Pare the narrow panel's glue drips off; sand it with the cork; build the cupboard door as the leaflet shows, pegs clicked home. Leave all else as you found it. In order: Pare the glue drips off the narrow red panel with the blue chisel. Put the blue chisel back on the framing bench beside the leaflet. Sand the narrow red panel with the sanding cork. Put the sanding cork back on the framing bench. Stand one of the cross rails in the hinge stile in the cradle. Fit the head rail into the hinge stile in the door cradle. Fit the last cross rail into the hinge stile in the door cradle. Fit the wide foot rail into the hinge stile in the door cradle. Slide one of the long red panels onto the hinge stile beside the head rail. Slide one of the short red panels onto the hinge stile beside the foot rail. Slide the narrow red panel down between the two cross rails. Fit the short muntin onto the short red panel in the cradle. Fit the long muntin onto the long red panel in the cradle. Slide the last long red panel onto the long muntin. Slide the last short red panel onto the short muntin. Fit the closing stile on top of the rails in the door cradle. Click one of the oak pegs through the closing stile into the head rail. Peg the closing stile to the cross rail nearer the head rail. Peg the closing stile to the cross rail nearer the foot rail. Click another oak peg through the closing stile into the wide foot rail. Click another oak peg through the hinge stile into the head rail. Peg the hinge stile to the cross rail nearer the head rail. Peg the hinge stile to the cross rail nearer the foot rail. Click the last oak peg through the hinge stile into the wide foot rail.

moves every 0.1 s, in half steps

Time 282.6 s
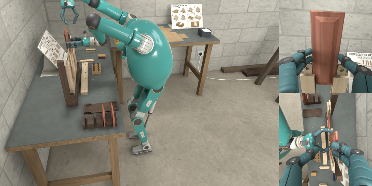C535 R387612618505597475402500482031t500475645i512524646m488524646e414594690 L378645616402498479479500598064t500540645i512459646m488460646e435596573

hold
hold
R483502489504498501500
R467504476509496503500
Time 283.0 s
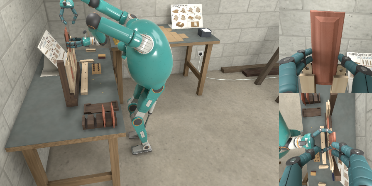C535 R384612617504597477402500481031t500475645i512524646m488524646e415593688 L378645616402498479479501598064t500540645i512459646m488460646e435596573

R461504471510496501500
R466506475510498501500
R480512486
R493520496
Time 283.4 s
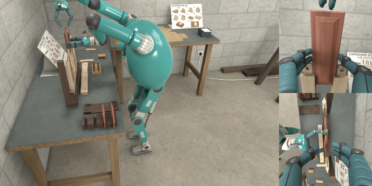C535 R378614612504598482402500479031t500475645i512524646m488524646e417593674 L378645616402498479479500598064t500540645i512459646m488460646e435596573

R499524501
R500528500
R500534497
R500536497
